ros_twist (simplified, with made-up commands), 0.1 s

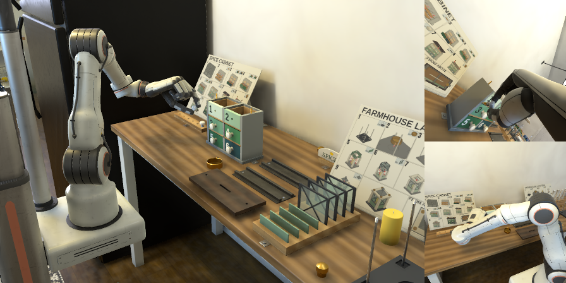R 564 243 163, 46 -59 -66, 64 -29 71, 6, tips 21 47 176, 23 85 178, 10 64 89, -14 61 79, -31 59 72. Base. Camera -218 -1162 694, 48 78 -39, 85 -53 -2

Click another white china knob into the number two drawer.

twist: {linear: {x: -0.070, y: -0.166, z: 0.017}, angular: {x: 0.39, y: -0.56, z: -0.31}}
gripper: {position: 0.000}
thumb: {thumb_x: 0.000, thumb_y: 0.000, thumb_z: 0.000}
index: {index_x: 0.000, index_y: 0.000, index_z: 0.000}
middle: {middle_x: 0.000, middle_y: 0.000, middle_z: 0.000}
ring: {ring_x: 0.000, ring_y: 0.000, ring_z: 0.000}
little: {little_x: 0.000, little_y: 0.000, little_z: 0.000}
cmd_vel: {linear: {x: 0.000, y: 0.000}, angular: {z: 0.00}}
